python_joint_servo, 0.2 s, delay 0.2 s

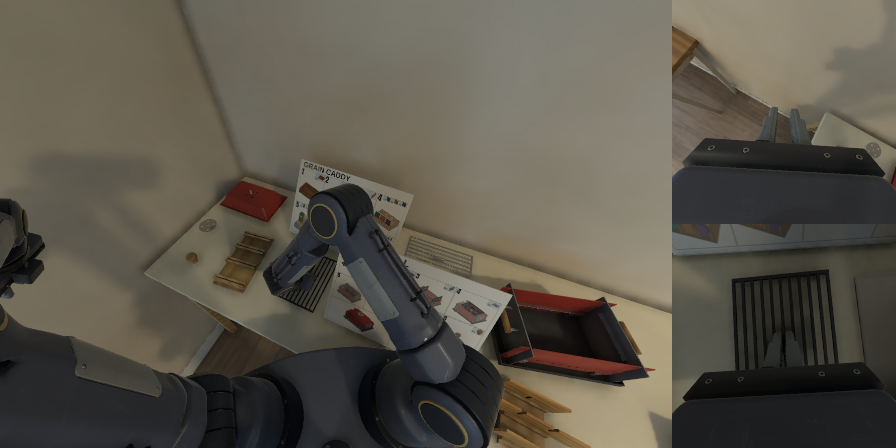R joints -37 76 5 94 -83 50 -38, 450 52 19, 45 -27 -85, -51 -86 0, 5. L joints 106 -17 60 106 -35 43 -120, 302 570 377, 5 62 -79, 100 -9 0, 17. Torso joints 582. Base. Camera 48 -6 790, 63 -7 -77, -11 -99 0
right.servo_j([-0.640, 1.319, 0.093, 1.647, -1.446, 0.877, -0.669])
right.gripper.move(0.005)
left.servo_j([1.847, -0.294, 1.039, 1.846, -0.609, 0.747, -2.087])
left.gripper.move(0.017)
torso.move(0.582)
base.move(0.000, 0.000, 0.000)

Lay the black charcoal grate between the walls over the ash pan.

right.servo_j([-0.637, 1.264, 0.110, 1.664, -1.406, 0.903, -0.717])
right.gripper.move(0.000)
left.servo_j([1.845, -0.294, 1.036, 1.847, -0.608, 0.746, -2.088])
